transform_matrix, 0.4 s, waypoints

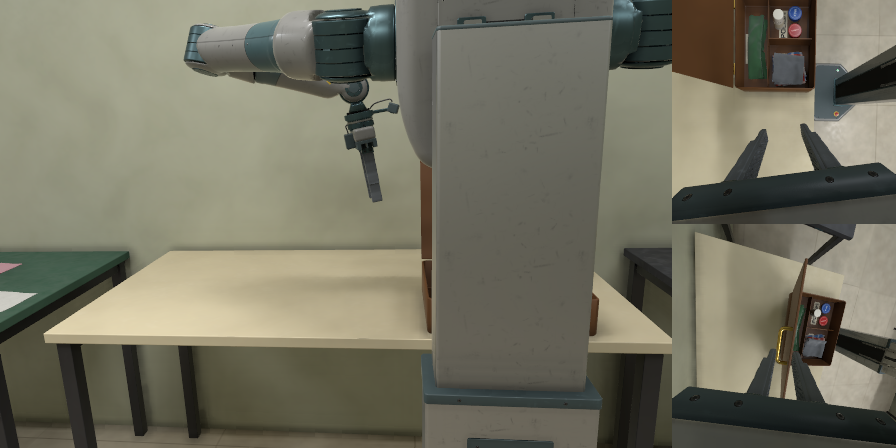R 713 -97 437, -26 0 -97, -97 0 26, 29. L 409 214 316, 0 -17 -98, -99 -16 3, 61. Base. Camera -833 147 535, 97 13 -23, 12 -99 -4
right matrix: 0.003 -0.966 -0.258 0.713 -1.000 -0.003 0.002 -0.097 -0.003 0.258 -0.966 0.437; gripper: 0.029
left matrix: 0.167 -0.986 0.001 0.409 -0.971 -0.164 -0.174 0.214 0.171 0.028 -0.985 0.316; gripper: 0.061
base: 0.000 0.000 0.000

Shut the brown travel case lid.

right matrix: -0.003 -0.938 -0.348 0.723 -1.000 0.002 0.004 -0.096 -0.003 0.348 -0.938 0.402; gripper: 0.020
left matrix: 0.162 -0.987 -0.001 0.410 -0.972 -0.160 -0.175 0.214 0.173 0.029 -0.985 0.315; gripper: 0.071
base: 0.000 -0.001 0.000
